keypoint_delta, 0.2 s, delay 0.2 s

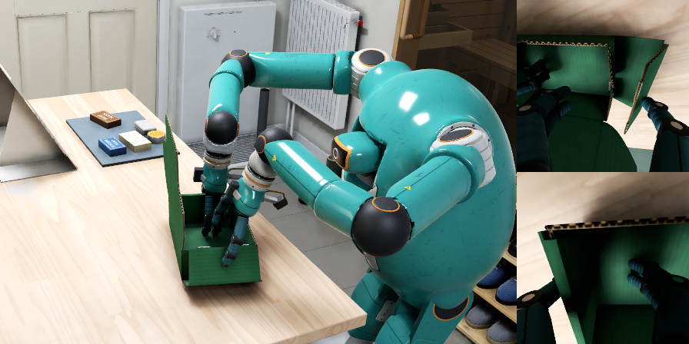R -51 879 1506, -9 100 3, 21 5 -98, 70, tips 0 -44 144, 12 43 145, -12 43 145. L -9 803 1310, -36 93 9, 15 16 -98, 101, tips 0 65 146, 12 -53 147, -12 -53 147. Base. Camera 900, 3 44 89, 100 -7 0

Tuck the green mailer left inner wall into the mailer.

R502513496496496517499503499t500500501i500518501m500500500 L498479456510517571522465549t500494499i500498500m500498500 B500500500
